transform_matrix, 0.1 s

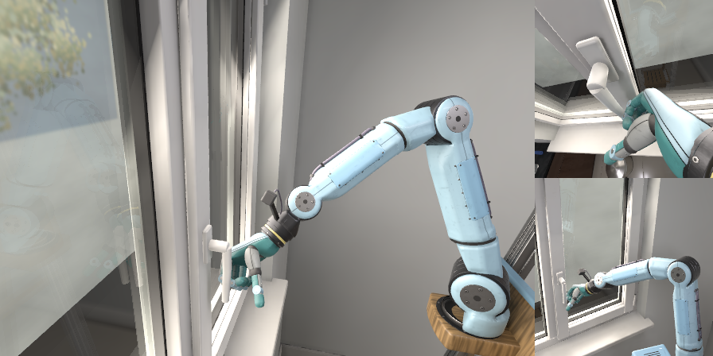R 739 208 1409, -1 77 -64, 94 -21 -26, 30, tips 15 -12 123, 21 33 87, 6 33 83, -8 30 78, -19 32 72. Camera 602 662 1822, 16 -93 -33, -98 -19 5
matrix: 0.334 0.943 -0.005 0.739 0.604 -0.210 0.769 0.208 0.723 -0.260 -0.640 1.409; gripper: 0.030; thumb: 0.015 -0.012 0.123; index: 0.021 0.033 0.087; middle: 0.006 0.033 0.083; ring: -0.008 0.030 0.078; little: -0.019 0.032 0.072

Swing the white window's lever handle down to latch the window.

matrix: 0.330 0.944 -0.015 0.735 0.611 -0.202 0.765 0.199 0.719 -0.262 -0.644 1.408; gripper: 0.031; index: 0.018 0.033 0.088; middle: 0.006 0.034 0.082; ring: -0.009 0.030 0.078; little: -0.017 0.033 0.073
